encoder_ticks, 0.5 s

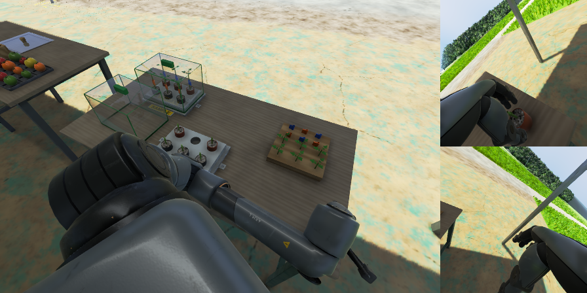R joints 59 93 -17 118 91 -93 44, 514 -304 1319, 0 0 -100, 100 0 0, 96, tips 17 -13 122, 29 106 123, 6 107 125, -18 107 121. L joints 22 31 -64 123 -3 -91 74, 434 13 880, 0 0 -100, -100 0 0, 52, tips 17 -12 124, 27 -81 125, 6 -81 125, -13 -40 67. Torso joints 695. Base. Head 52 50. Camera 98 60 1446, 40 50 -77, 78 -62 0
2723,3101,1849,3391,3088,994,2547,96,17,-13,122,29,106,123,6,107,125,-18,107,121,2294,2402,1315,3448,2014,1011,2890,52,17,-12,124,27,-81,125,6,-81,125,-13,-40,67,695,0,0,2048,2634,2617

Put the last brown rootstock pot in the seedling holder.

2723,3101,1849,3391,3088,993,2547,96,17,-13,122,29,106,124,6,107,125,-18,107,121,2284,2404,1305,3425,2000,1040,2898,51,17,-15,124,27,-78,125,6,-78,125,-13,-40,67,696,0,0,2048,2634,2617
